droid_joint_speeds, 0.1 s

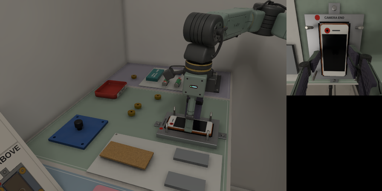R joints 57 97 -84 115 -84 92 69, 678 7 860, 4 -1 -100, -18 -98 1, 59. Torso joints 618. Camera 709 532 1204, 17 -87 -46, -98 -18 -3

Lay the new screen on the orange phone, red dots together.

[-0.04, 0.00, 0.03, -0.16, 0.13, 0.07, -0.19, 0.66, 0.000]
